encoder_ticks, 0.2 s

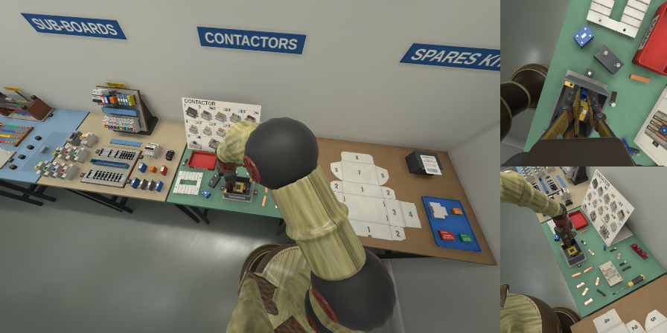R joints -58 21 32 95 4 31 -77, 314 467 88, -2 3 -100, 75 66 0, 13. Torso joints 257. Camera 34 226 929, 43 20 -88, 43 -90 0
1391,2288,2413,3130,2094,2397,1169,13,257

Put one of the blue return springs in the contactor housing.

1389,2297,2415,3124,2094,2393,1170,10,257
